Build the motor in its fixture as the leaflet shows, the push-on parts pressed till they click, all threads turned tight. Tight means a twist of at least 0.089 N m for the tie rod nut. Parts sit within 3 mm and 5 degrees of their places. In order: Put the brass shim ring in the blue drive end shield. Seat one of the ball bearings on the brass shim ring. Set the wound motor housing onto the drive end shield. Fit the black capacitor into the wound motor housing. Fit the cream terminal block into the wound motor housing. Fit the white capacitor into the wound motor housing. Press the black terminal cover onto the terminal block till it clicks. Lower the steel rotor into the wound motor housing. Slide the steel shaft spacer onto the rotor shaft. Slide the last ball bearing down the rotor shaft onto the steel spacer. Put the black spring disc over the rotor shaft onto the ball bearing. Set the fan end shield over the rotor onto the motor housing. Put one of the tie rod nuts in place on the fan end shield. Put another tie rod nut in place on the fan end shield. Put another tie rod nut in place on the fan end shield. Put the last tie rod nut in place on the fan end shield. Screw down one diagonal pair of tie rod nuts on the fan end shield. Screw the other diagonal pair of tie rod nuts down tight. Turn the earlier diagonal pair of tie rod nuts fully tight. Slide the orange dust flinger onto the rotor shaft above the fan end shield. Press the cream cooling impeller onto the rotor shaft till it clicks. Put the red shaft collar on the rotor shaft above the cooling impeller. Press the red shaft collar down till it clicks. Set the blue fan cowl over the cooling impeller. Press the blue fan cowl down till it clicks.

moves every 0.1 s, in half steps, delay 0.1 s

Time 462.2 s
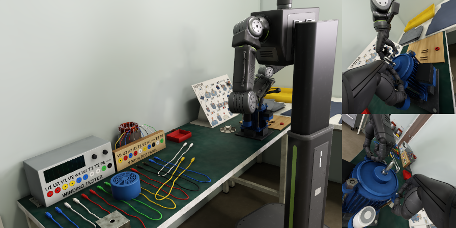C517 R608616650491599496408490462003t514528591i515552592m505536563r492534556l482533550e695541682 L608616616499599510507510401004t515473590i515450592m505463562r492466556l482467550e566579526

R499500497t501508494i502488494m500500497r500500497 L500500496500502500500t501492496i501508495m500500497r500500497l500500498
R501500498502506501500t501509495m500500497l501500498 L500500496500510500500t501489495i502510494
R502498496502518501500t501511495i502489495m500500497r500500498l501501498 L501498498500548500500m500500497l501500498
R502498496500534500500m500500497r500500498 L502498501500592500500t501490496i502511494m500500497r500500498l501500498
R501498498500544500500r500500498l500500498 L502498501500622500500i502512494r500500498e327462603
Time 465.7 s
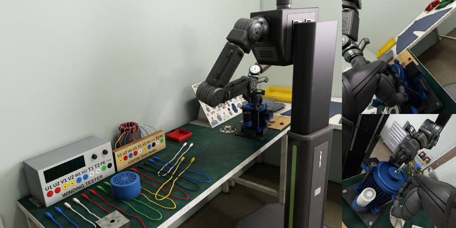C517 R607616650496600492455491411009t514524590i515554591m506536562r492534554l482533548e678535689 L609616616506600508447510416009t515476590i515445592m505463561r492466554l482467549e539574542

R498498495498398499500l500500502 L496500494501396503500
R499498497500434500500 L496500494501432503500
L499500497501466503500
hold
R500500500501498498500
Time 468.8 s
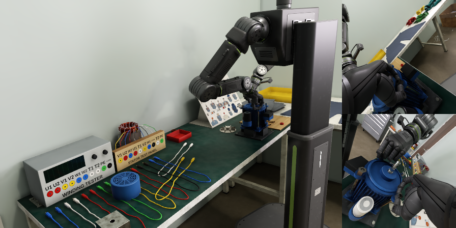C517 R607616650493600495421491440002t514528590i519549592m506536555r492533550l482533545e686534687 L609616616508600506415510448002t514472590i515451592m505463554r492466549l482467544e528567556

R506500496502608501500 L501498498498608499500
R504500500504622500500 L502498496500620500500
R505498503504624502500 L502498496499620497500r499499499l500499499
R507498504503594504500t504511495i502489494m500501500r499501499l500501500 L501498498499588497500
R505498503 L501498498499548497500
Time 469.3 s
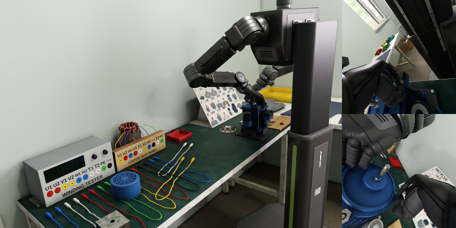C517 R607616649491600501401491512003t514528590i515549592m506537553r492534548l482534543e704556667 L610616616509600498403509523003t514472590i515450592m505462553r492465548l482466544e525557585

hold
R503498499502506501500 L499498497
hold
Ri503487493r500501499
Rt500509495i502488493r500501500 Lt502491495r500499500
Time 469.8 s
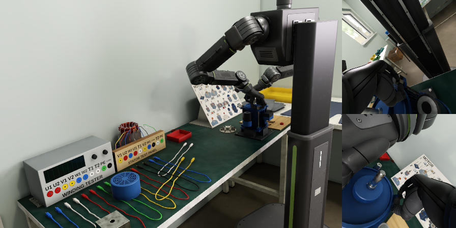C517 R608616650490599503407490534003t516529590i515550592m506538553r491535547l482535543e706561661 L610616616509599496410510542003t514472590i515450592m505462553r491464547l482465543e527556591

Rt500505498i501494497 Lt501495498i501506497
Rt499500500i501500500r500499500 Lt500501500i500501500r500501500
Rt500499500i500501500 L499498497500498500500i500499500r500501500
R503500499500498500500t500498500i500502500 Lt500502500i500498500
R501500498500468500500t500497500i499502499 L499500497500470500500t500503500i500498499
R497502496501424498500t500496500i500503499e485436571 L498502499500426500500t500504500i500497499
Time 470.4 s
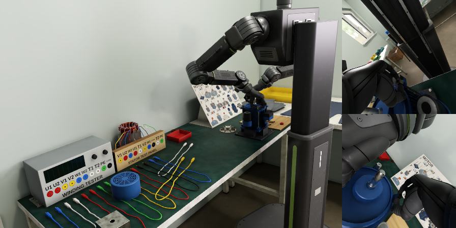C517 R608616650490599503406490533006t516527590i515553593m506538553r491535547l482535543e706561661 L610616616509599496409510541005t514473590i515448592m505462553r491465547l482465543e527556590

R497500496500392500500t500497500i500503499 L496500498502394501500t500502500
R496496498499384502500 L497498496502384501500i500498500m500501502r500500501l500500501
R497494501497388501500m500499503r500500502l500499501 L497496496503386499500m500500505r500502503l501502502
R498494504499398502500t499500500m500500505r500499503l500498504 L500496496504396497500m500500505r500501505l500502504
R500496509500408500500i500499500m500500505r500499506l500499503e400416573 L499498497504404497500m500500505l500501503
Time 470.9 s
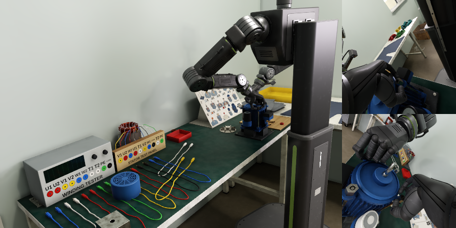C517 R608617648491600496406490467010t516524590i515556592m506538553r492535548l482535543e697544679 L609616616509600502403509478009t514476590i515445592m505463555r492465548l482466544e523560571

R499498511503414499500m500500505e423462538 L499500497503408499500m500500505r500500502l500500502
R499498502500402500500t499500500m500499504l501499503e432502516 L500500496502398501500m500501504r500500502l500499503
R498496495497382501500m500499504r500500502 L500498496502382501500
R498494490496366500500r500500502 L498498495502366501500r500500502l500500501
R499494488496360500500l500500502e374514503 L496498494502358501500r500500502l501500501
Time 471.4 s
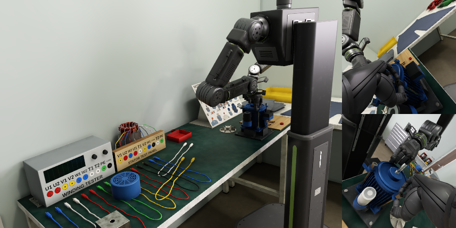C517 R608617650496600493450491414009t515524590i515554591m506537561r492533554l482533548e680536688 L609616616506600508442510419008t514476590i515446591m506464562r492466553l482466548e536572545

R500496491497390501500e391506500 L495500493503386504500i499499500
R499498497500436500500i500501501 L496500494503432504500
Lr500500501l500501501
R500500500501492498500
hold
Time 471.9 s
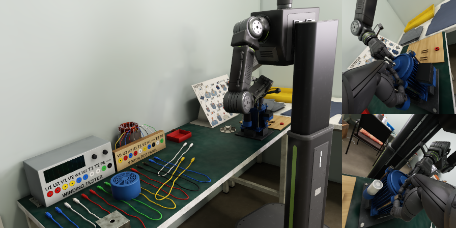C517 R608616648502599489516489402009t515524590i515555592m506537562r492534555l482533550e662538688 L608616616499599511507511401009t514476590i515445591m506464562r492466555l482467550e562579529

Li500500501
Ri500500499
R501500498502502501500t500504500i500495499 Lt500497501i500503501
R500500500502506501500t500505500 Lt500496500i500505500
R502500501500510500500i500495500 L501500498
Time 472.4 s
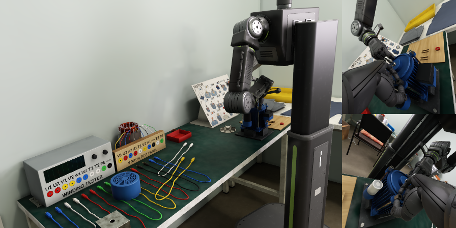C517 R607616648502599490516490402007t514525590i515553591m506537562r492534555l482533550e662538688 L608616616499599511507511401007t514474591i515446592m506464562r492466555l482467550e563579528

Rt500498500i501495500 Lt500501500i500505500
R502500496500506500500i500499500 L501500498500502500500t500503500i500505500
Rt501503498i501496498m500500499r500500499l500500499 Lt500501499i500501499
R501500498500516500500t501509496i501492495m500500497r500500498l501500498 L501500498500516500500t501495498i501505497m500500499r500500499l500500499
R502500501500556500500t501512495i502490494 L503500499500558500500t502490496i502508495m500500497r500500497l501500498
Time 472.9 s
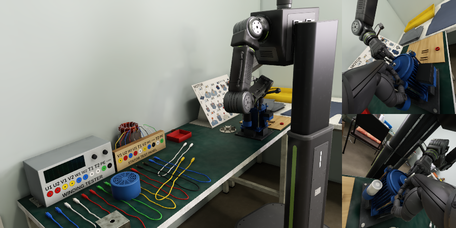C517 R607616648501599490511490401004t515526590i515549591m506537562r492534555l482533550e663538688 L608616616499599511506511401005t514475590i515450592m506464562r492466555l482467550e563579529

R502498501500596500500t501510495m500500497r500500497l501500498e596492500 L502500501500600500500t501489495i502510494
R503498504502624501500t502512495i502489495m500500497l501500498 L502498501498628499500t501489495i502511494m500500497l501499498
R503500504500632500500r500500498e600476496 L502498501498632499500m500500497r500500498l501500498
R505500503499620502500i502489494m500500497r500500498l500500498 L502498501498620499500t502489495r500500498
R504498500498606504500r500500498l500500498e577504480 L500498500498606499500m500500497r500500498l500500498
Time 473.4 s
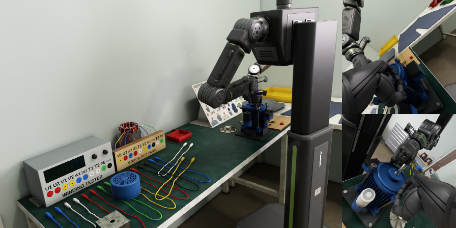C517 R607616649496600493450492414003t514528590i515549592m506537557r492533552l483533547e679536688 L609616616505599509444510418002t513472590i515451591m506464558r492466552l483467547e538573543

R504496495496596505500e595550451 L500498500498598499500
R505496494496598503500t501510495m500500498r500500498l500501498 L501498498498600499500m500500497r500500498l500500498
R504498495499604502500 L503498499498606499500
R505498498502616501500 L501498498498616499500
R504498500504628502500t504510495m500501498r500501499l500501499 L502498496498628499500m500499499r500499498l500499499
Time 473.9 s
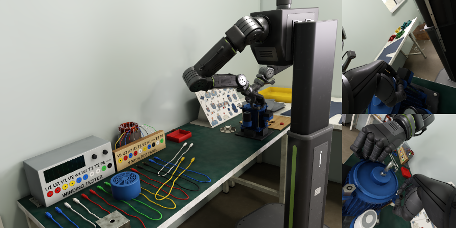C517 R608616649492600497403491477003t513528590i516549592m506537554r492533549l482534544e698545678 L609616616509600501401509487002t514472590i515451591m506464554r492467549l482467545e523560571

R505496503503612504500 L502496496499608497500
R505496503503574504500 L501496498499568497500
hold
Ri501487492r500501499
L499498497500504500500i503512493r499499499l500499499
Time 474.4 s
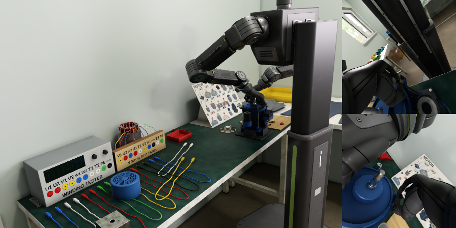C517 R608616650491600503407490534003t515529590i516550592m506538552r492534548l482535543e706561661 L610616616509599496410510542002t514472590i515450592m506463553r492466548l482466544e526554592

R501498498502500501500
hold
Ri498487491r499501500l500501500
Rt501506497i497488492 Lt501493496i502509495r500499500
Rt501502499i500497498r500501500l500499500 Lt500498499i500503499r500499500
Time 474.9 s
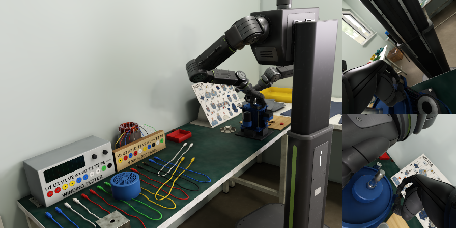C517 R608616650490599503407490535002t515529590i519549593m506538552r492535547l482535543e706561660 L610616616509599495410510543002t514472590i515451592m506463553r491465547l482465543e527554592

R503498499500498500500t500499500i504500500r501499500l500499500 L499498497500498500500t500501500i500499500r500501500
Ri503501500 Lt500502500r500501500
R501498498500488500500t500498500i501502500 L499500497500490500500t500503500i500498499
R499500497500456500500t500497500i501502500 L499500497500456500500t500503500i500498499
R499500497500420500500t500496500i499504499m500499503r500499502l500500501 L499500497502420501500i500497499
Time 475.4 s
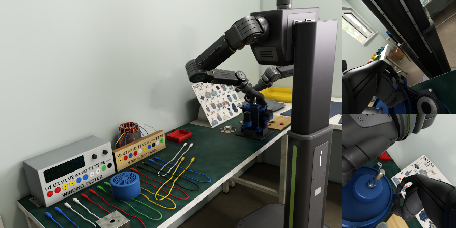C517 R608616650490599503405490531005t515527590i520552593m506538552r492535547l482534543e706561661 L610616616509599496408510539006t514474590i515448592m506463553r491465547l482465543e526554592

R497498496500394500500t499498500i498504499m500499504e463410602 L497500496502396501500
R496496498499388502500i498502499m500499505 L497498496501388498500m500501504r500500503l500500501
R497496501499394502500i497500500m500500505r499500503l501499504 L499496497502392496500m500500505r500501503l500502504
R499496506499402502500m500500505r499500503 L499496497504398497500m500500506r500501506l500501503
R501498507500404500500i497499500r500499503l500499502 L499498497503400499500m500500505l501502503
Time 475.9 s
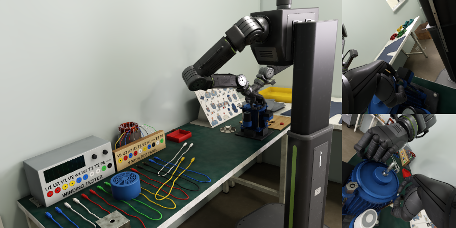C517 R608616648491599495410490459009t514525590i517556592m506537558r492534550l482534546e697545679 L609616616509600502406510468008t514475590i515445591m506463557r491466550l482466545e522559572

R502498505503400499500t500499500i499500500m499500502r500500502l500500501 L498500495502396501500m500500504l501501503
R498496499500394500500i498500500r500500502l500500501 L498500495502390501500r500500502
R496494494497386501500i499500500m500500501l501499502 L497498496502384501500
R498494490496382500500m500500501r500500502e402516505 L497498496504380502500m500500501r500500502l500500501
R499496488496380500500l500500501e389508504 L496498494503378504500l500500501
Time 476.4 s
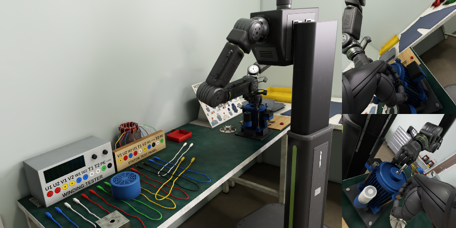C517 R607617650496600492463491408009t514524590i515554591m505536561r492533554l482533548e679536688 L609616616506600508454510412009t514476590i515445591m506463562r492467554l482468549e537573545

R501496489498398499500l500500501 L497498492503396504500
R500498496500434500500 L498498495501432503500
Ri500501500 L499500497
hold
hold
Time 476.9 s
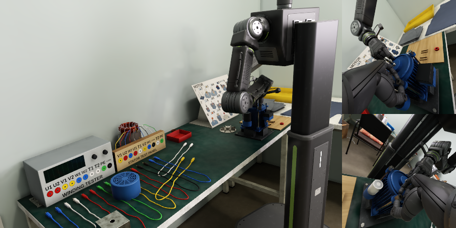C517 R608616649502599490516489402010t514524590i515555592m505537562r492533555l482532550e662537689 L608616616499599510507510401009t514476590i515445591m506463562r492467556l482468550e561579530

hold
R502498496t500502500i500498500 Lt501498500i500502500
Rt500504500i500495500 Lt500495500i500504500
R502498496500502500500
R501498498500510500500t500503500i500495500 L501498498500510500500i500504500
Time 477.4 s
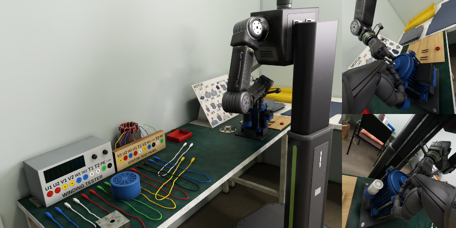C517 R608616648502599490517490402008t514525590i515554592m505537562r492533555l482532550e662537689 L608616615499599510508510401006t515474590i515447591m506463562r492467556l482468550e561580530

R501500498500548500500t500498500i501495500 L502498501500548500500t500503500i500504500
R500500500500592500500i501495500e587496500 L502500501500592500500t500502500i500500501e372470562
R502500501500624500500t500499500i500499500 L501500503500624500500t501497498i501503498m500500499r500500499
R503500504500634500500t501505498i500497498m500500499l500501500 L500500500498636499500t501491496i501507496m500500497r500500497l501499498
R505500504499626502500t502511496i501493496m500500497r500500498l500501498 L499498502498624499500t501488494i502510494
